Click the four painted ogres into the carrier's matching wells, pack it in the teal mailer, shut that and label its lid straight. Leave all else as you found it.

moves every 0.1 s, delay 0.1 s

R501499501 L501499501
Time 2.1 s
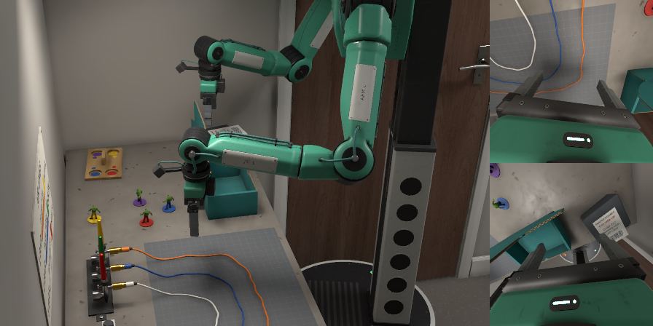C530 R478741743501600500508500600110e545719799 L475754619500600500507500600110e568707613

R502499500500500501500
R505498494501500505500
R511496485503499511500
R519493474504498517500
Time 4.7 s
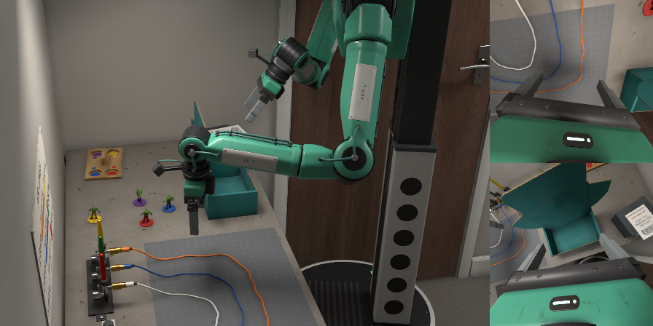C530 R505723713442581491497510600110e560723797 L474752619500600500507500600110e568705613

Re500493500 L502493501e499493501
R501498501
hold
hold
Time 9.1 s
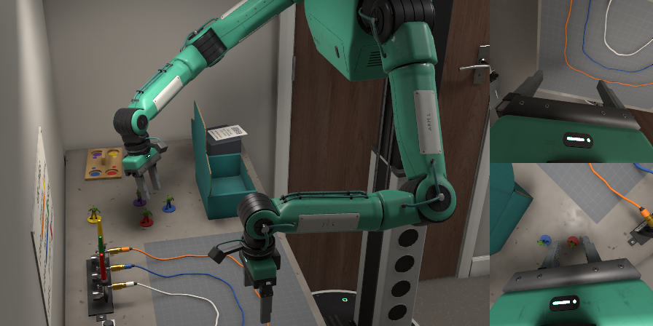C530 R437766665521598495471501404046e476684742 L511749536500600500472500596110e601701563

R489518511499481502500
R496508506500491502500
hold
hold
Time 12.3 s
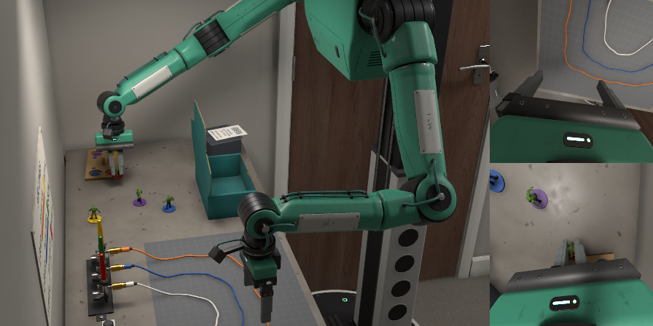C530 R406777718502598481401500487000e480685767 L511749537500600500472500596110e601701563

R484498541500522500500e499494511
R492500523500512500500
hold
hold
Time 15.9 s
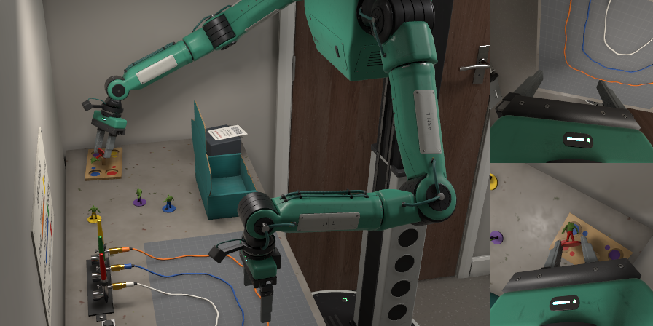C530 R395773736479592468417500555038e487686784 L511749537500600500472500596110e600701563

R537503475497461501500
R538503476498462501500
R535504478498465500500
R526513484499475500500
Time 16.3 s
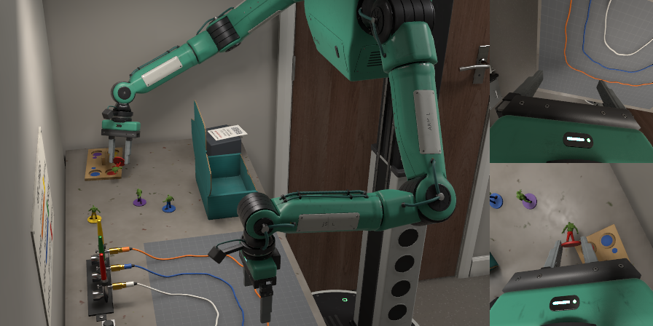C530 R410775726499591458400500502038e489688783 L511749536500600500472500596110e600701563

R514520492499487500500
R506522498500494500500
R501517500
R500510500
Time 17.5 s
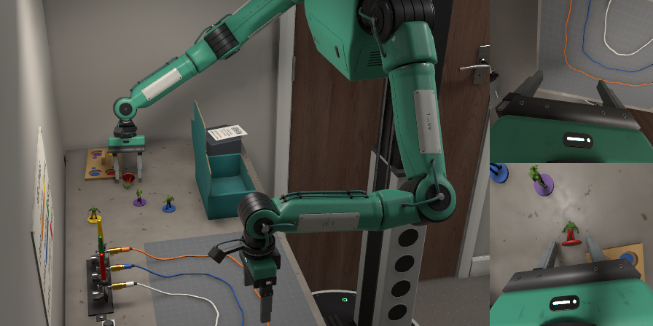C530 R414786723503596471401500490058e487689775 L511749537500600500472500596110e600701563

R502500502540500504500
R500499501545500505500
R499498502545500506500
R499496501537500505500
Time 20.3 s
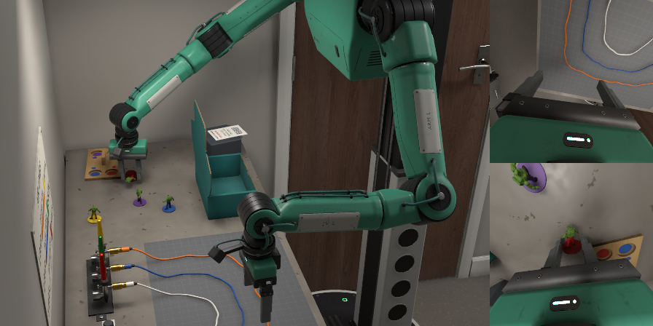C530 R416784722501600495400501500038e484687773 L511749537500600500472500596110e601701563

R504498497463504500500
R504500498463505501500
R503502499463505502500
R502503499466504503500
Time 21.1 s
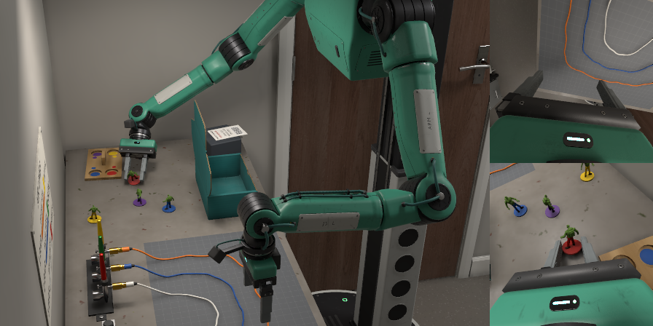C530 R418786720493563423400500509038e499700777 L511749536500600500472500596110e600701563

R500501500500500500522
hold
R502500501
hold
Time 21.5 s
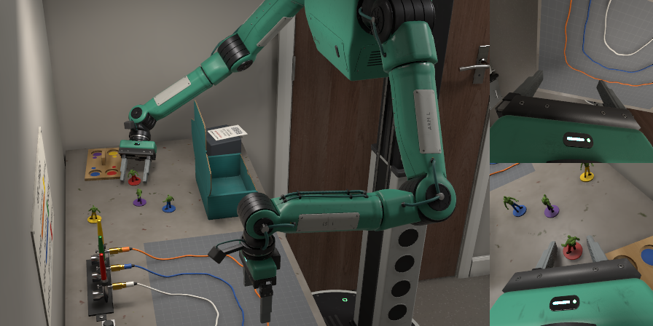C530 R418787720493563422400500509060e499700775 L511749537500600500472500596110e600701563

R501498501
R501489501
R501480501501501500496
R499471500503503500500
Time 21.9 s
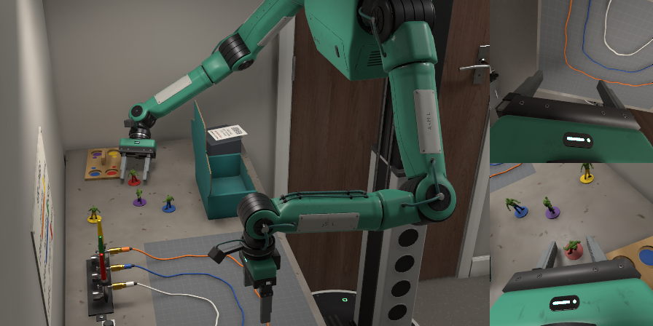C530 R418784720493563423400500510059e499700777 L510749536500600500472500596110e600701563

R497469498507507498500e504487532
R494483496514513496500
R492502494520519494500
R491508493522522493500
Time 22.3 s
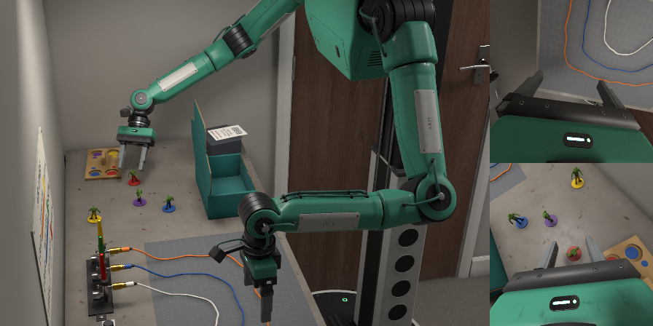C530 R416776719485575436403502524056e501695789 L511749537500600500472500596110e600701563

R493501497521524492500e489496490
R497493501519526490500e499509483
R500490504518529489500e502515477
R502493507514537488500e500513476
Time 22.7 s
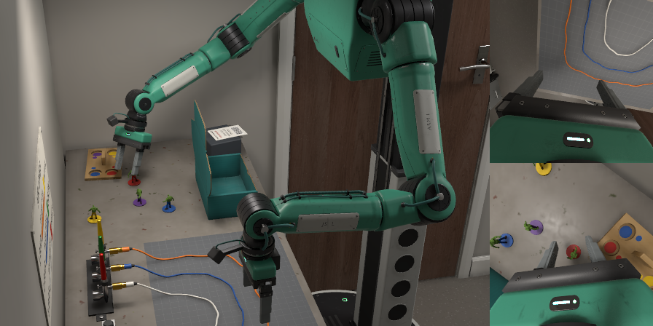C530 R413775718479594473422501563056e498695784 L511749536500600500472500596110e600701563

R505495507511545488500
R510497509507548491500
R514497509503547494500
R514497508501536496500
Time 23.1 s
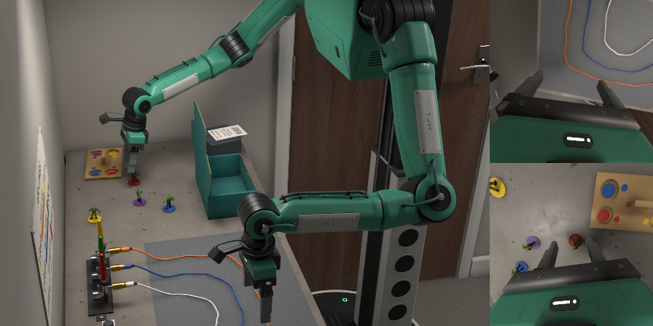C530 R416774721483598496480500598056e500700778 L510749536500600500472500596110e600701563

R511497506500523498500
R506498504500511499500
hold
hold
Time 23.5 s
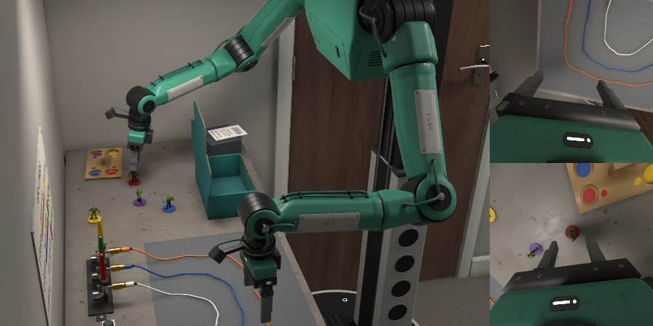C530 R419773723484599500501500600056e502701778 L511749536500600500472500596110e600701563

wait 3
R501499500
hold
hold
R501500501500500500490
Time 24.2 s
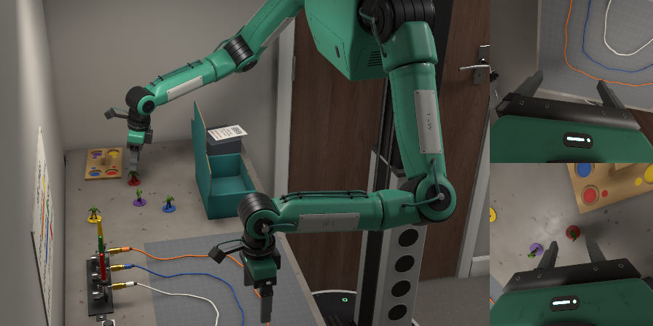C530 R419773723484599500501500600056e502701777 L511749536500600500472500596110e600701563

R500505501
R499511502
R497516502
R497519502
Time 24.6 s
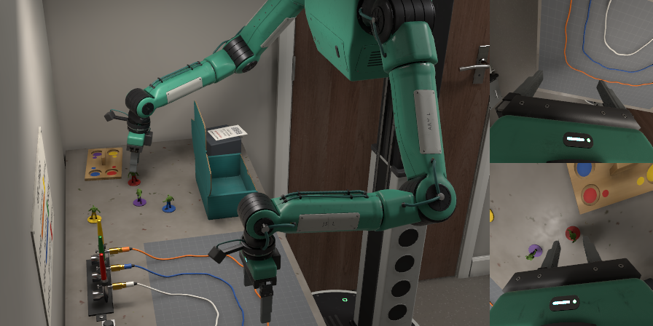C530 R418776723484599500500500600046e501702775 L511749536500600500472500596110e600701563

R497517503
R498513502
R500507501
R501502501
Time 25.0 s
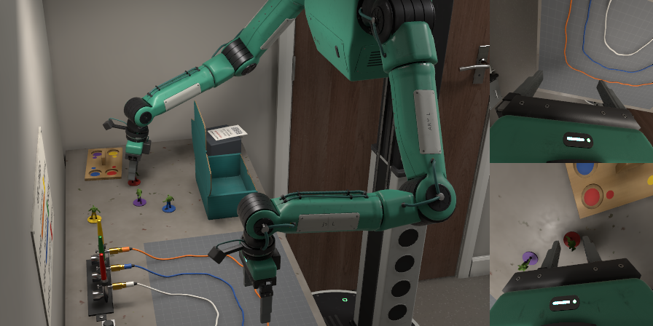C530 R417783723485599500500500600046e501703773 L511749536500600500472500596110e600701563

hold
R501499502500500500460
R501499501500500500460
R500499501500500500460
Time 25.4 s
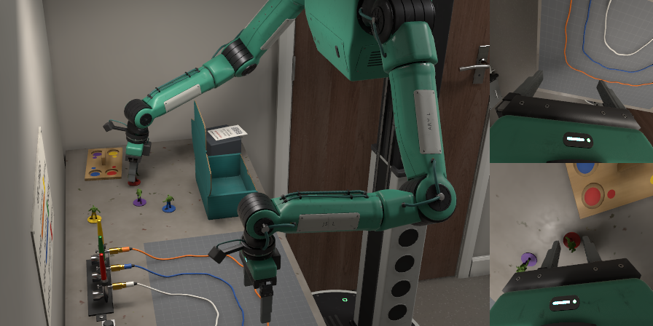C530 R417784724485599500500500600032e501703772 L511749536500600500472500596110e600701563

R500499501500500501479
R501499501
hold
R501497501
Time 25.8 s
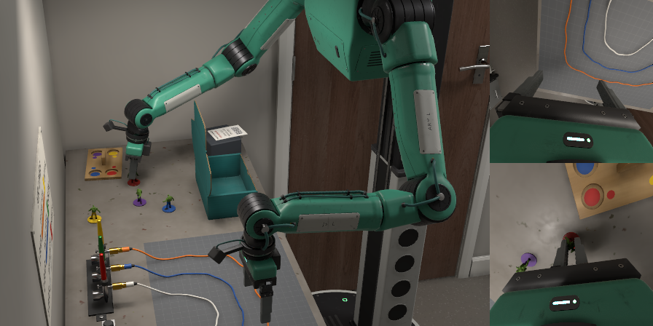C530 R417784724484599500500500600014e501703773 L511749536500600500472500596110e600701563

R499488501
R496480505
R483486517500500499500
R470495527
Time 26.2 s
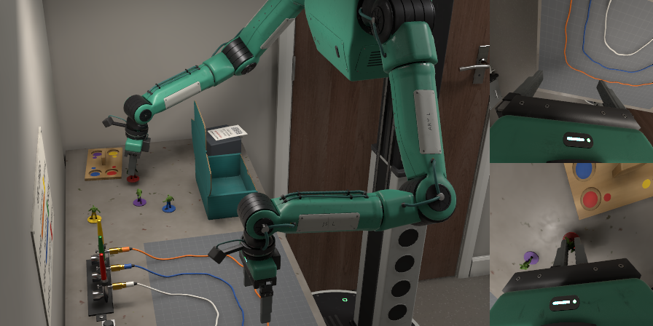C530 R415778725484599500500500600014e500701774 L511749536500600500472500596110e600701563

R463494528
R466491522
R478499513
R490508507
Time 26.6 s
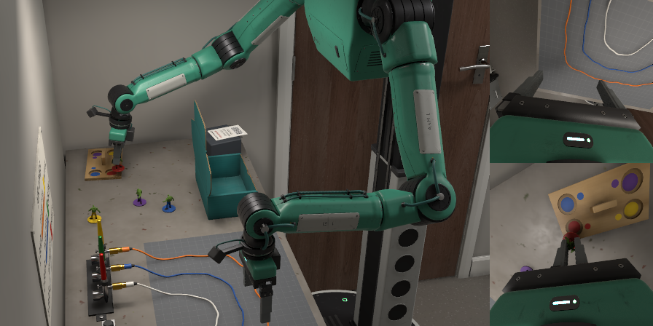C530 R401777736485599500500500600014e491696771 L510749536500600500472500596110e600701563

R497508503
hold
R501500501500501501500
hold
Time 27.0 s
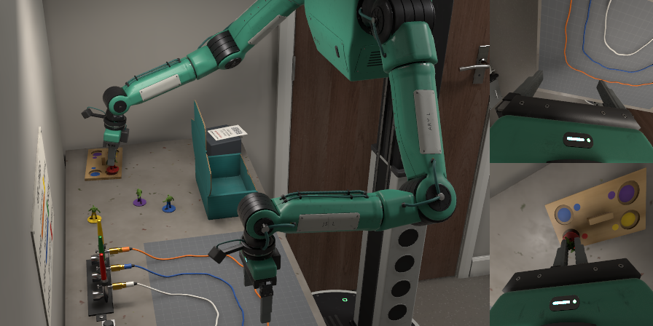C530 R399779737485599500500500600014e490695769 L511749536500600500472500596110e600701563

hold
hold
R499502501
R497504501
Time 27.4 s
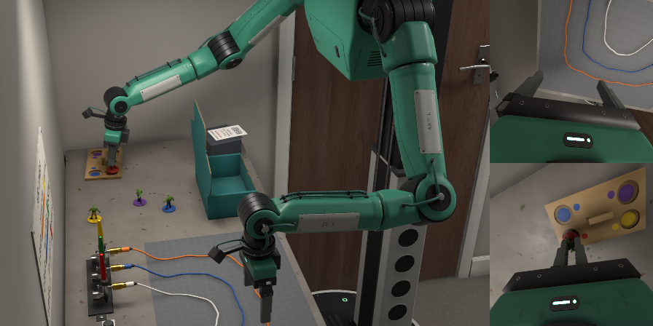C530 R399780737484599500501500600014e490696768 L511749536500600500472500596110e600701563

R498503500
R500502501
R501502501
R501504501
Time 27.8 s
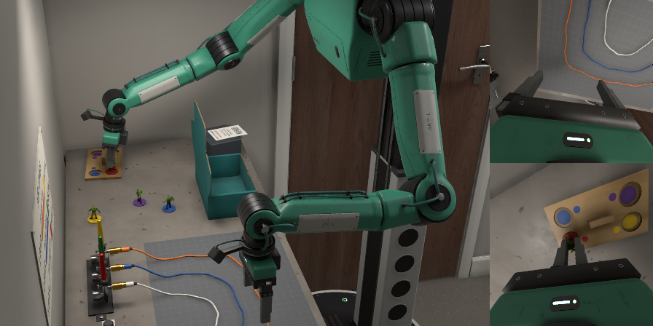C530 R398782737484599500501500600014e489695767 L511749536500600500472500596110e600701563

R501506501
R501507501
R501509501
R501510501
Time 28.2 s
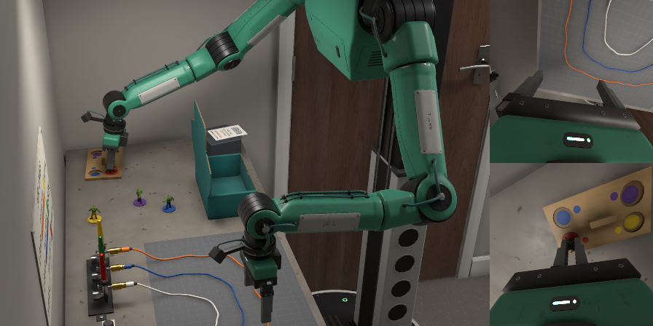C530 R398783737484599500501500600014e489695765 L511749536500600500472500596110e600701563

hold
hold
R502505501
R502499501
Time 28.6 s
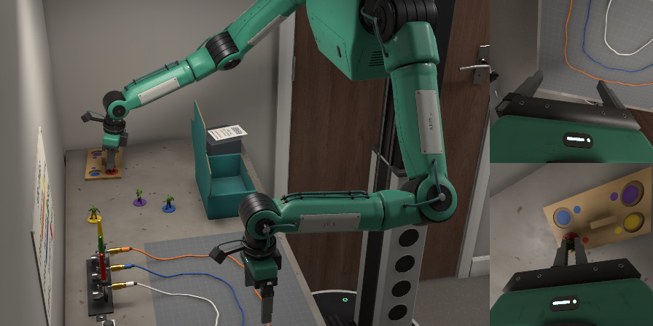C530 R398783737484599500501500600014e488695764 L511749536500600500472500596110e600701563

R502496501500500500500
R502494501
hold
hold
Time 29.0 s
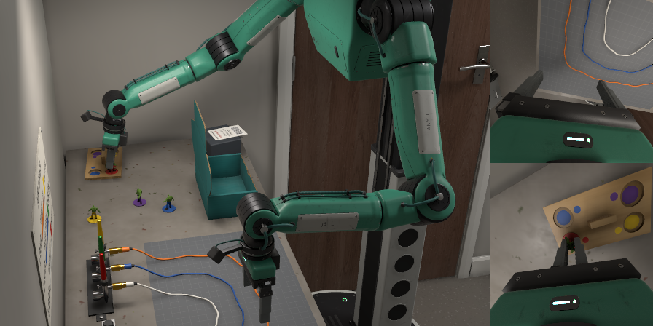C530 R398782737484599500501500600014e490696766 L510749536500600500472500596110e600701563

R501498501
hold
hold
hold
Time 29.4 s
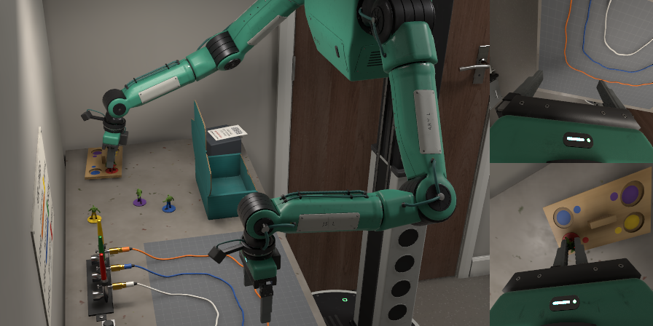C530 R398782737484599500501500600014e490695767 L511749536500600500472500596110e600701563

R501503501
R501506501500500500526
R501504500
hold
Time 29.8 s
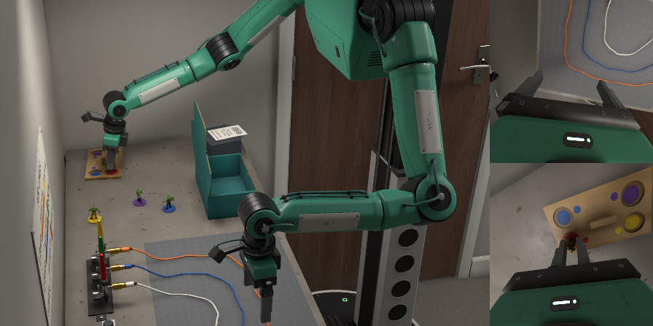C530 R398783737484599500501500600031e489695766 L511749536500600500472500596110e600701563

hold
R501497501
R502490501
R502481500500499502500e502498514
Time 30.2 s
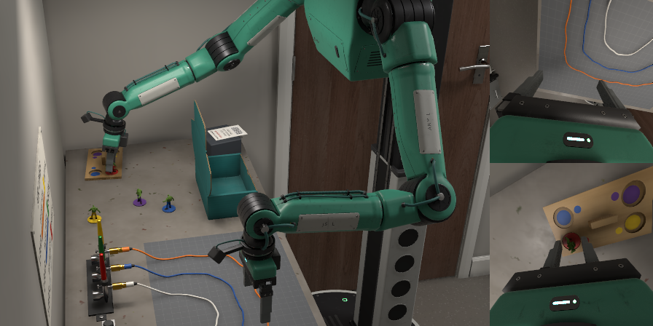C530 R398782737484599500501500600040e490695766 L511749536500600500472500596110e600701563

R503471494500497511500
R506468486499493521506
R511479472497486530500
R515492458494479535500
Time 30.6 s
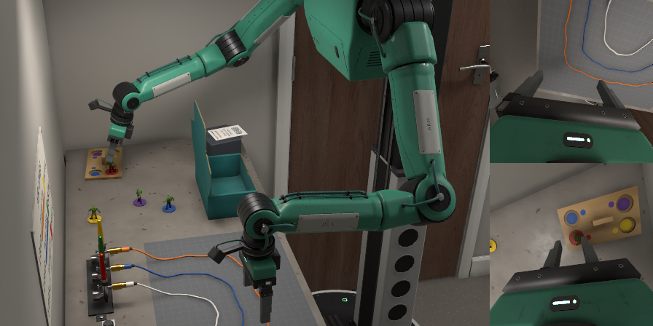C530 R399771731457590496490500600040e500699781 L511749537500600500472500596110e601701563

R520499445492469528500
R523500439493462517500e502495511
R522501446496462508500e480480510
R522501455498464503500e467471509
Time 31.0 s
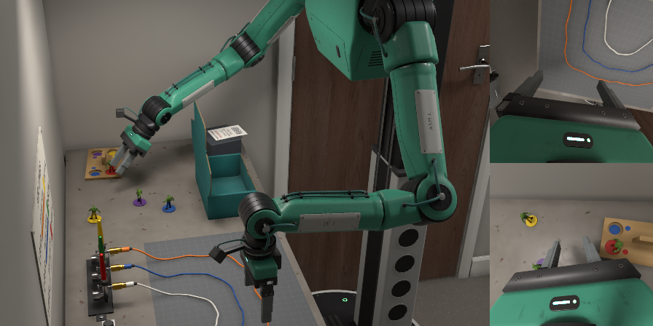C530 R408771707444574462443500582046e504699787 L511749536500600500472500596110e600701563

R523500464499466501500
R523499474500468500500
R522499482501471499500
R523498484501471499500
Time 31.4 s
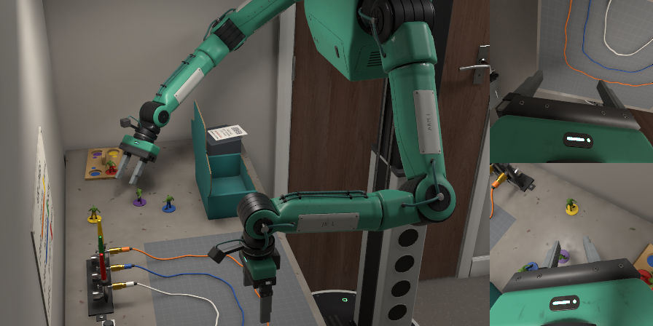C530 R416771695464573442415499552046e493688788 L510749536500600500472500596110e600701563

R528497483503465499500
R533496484505460499500
R534496487505456499500
R534498490506454500500
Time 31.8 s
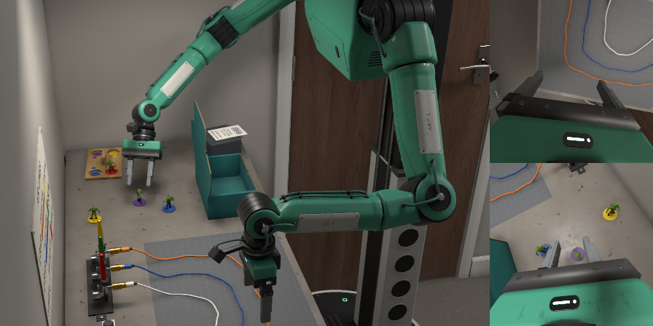C530 R429771688499577437400499501046e487685784 L511749537500600500472500596110e600701563

R530498493507453502500
R524498496507453503500e479492461
R519499499506453504500e479490458
R514500501505452505500e482491455
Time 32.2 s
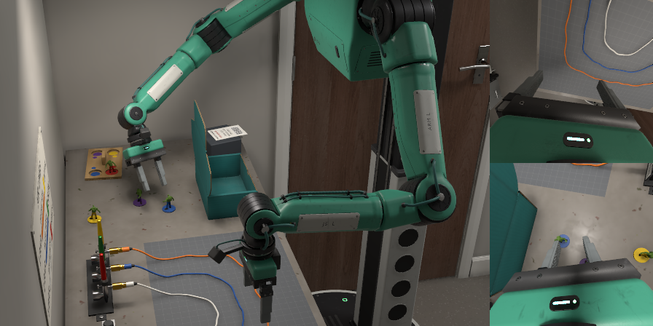C530 R441770684535583457423499436046e480684772 L511749536500600500472500596110e600701563

R510502502504453506500e485492456
R507503503504454506500e488492458
R506504504503463505500e493495467
R505505502501475504500
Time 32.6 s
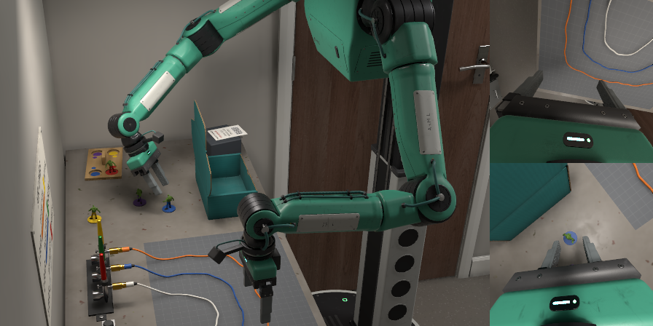C530 R445772685547588493486500401046e473679752 L511749536500600500472500596110e601701563

R504504503501487502500
R502501502500495501500
hold
hold
